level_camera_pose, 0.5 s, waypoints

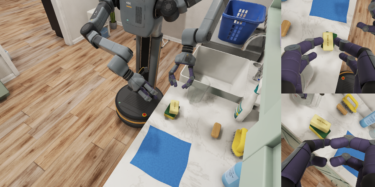R 98 646 587, 76 62 -21, 12 -45 -88, 0, tips 0 0 176, 22 13 130, -22 13 130, -22 -13 130. L 237 610 652, -16 79 -59, -96 0 26, 23, tips 22 21 176, 22 -21 176, -22 -40 176, -22 40 176. Camera 785, 2 73 69, 100 -3 0
R524661397576562479512455412000t500500500i500500500m500500500r500500500 L559653413484579441404500526023t500500500i500500500m500500500r500500500

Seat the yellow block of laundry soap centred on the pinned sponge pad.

done
